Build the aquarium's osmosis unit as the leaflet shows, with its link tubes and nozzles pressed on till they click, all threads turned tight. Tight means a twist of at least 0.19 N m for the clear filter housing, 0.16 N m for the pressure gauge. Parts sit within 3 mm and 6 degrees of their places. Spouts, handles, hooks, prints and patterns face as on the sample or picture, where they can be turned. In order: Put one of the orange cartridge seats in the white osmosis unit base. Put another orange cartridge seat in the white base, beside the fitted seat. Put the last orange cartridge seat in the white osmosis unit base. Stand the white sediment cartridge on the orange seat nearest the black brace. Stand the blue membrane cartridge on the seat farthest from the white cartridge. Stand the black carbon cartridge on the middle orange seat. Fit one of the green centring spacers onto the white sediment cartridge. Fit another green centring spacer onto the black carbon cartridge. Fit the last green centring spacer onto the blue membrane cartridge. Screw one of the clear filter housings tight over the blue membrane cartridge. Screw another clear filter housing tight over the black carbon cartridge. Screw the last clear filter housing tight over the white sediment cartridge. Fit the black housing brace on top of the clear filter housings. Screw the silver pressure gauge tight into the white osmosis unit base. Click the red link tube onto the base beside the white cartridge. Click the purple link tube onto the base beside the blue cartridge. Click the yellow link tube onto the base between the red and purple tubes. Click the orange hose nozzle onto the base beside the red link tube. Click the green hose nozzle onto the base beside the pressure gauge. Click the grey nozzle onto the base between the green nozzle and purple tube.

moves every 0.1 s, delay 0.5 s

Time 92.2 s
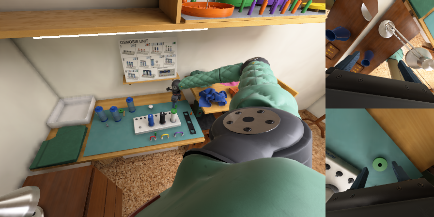C546 R527703449500600499538501592067e611577385 L339584219501600500573500568110e361520095 E457546

hold
R500498499500500500471
hold
hold
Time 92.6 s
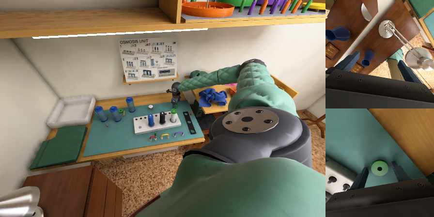C546 R528706449500600499538501592067e610579385 L339584219501600500573500568110e361520095 E457546

hold
hold
hold
hold
R500499499501500500504
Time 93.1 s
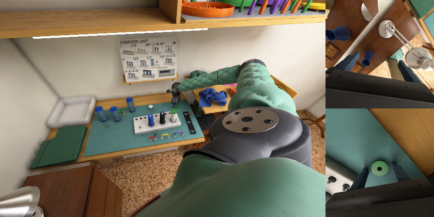C546 R527706449500600499538501592046e610579385 L339584219501600500573500568110e361520095 E457546

hold
R500498499500500500500
hold
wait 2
R500488498500500500490
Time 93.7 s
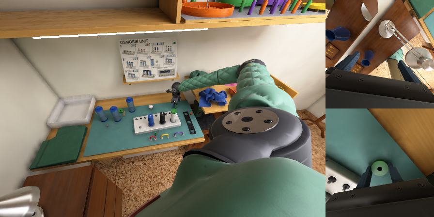C546 R527706449500600500538500592045e610579385 L339584219501600500573500568110e361520095 E457546

R500475497
R497461493
R492452486
R488450477500498500500
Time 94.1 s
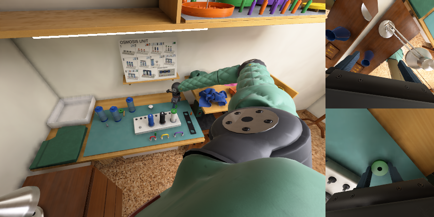C546 R527706449500600500538501592045e610579385 L339584219501600500573500568110e361520095 E457546

R484454469500496500500
R480464463500494500500
R477469458499493500500e502490500
R475473456499492500500e498494502
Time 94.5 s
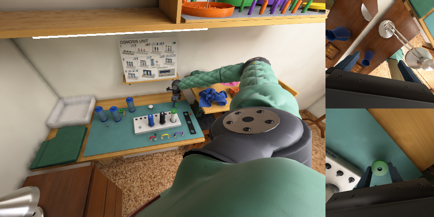C547 R526692446500600500538500592045e616573383 L339584219501600500573500568110e361520094 E457546

R476476456500492500500
R477478455499492500500
R476476454499492500500
R476477456500493500500
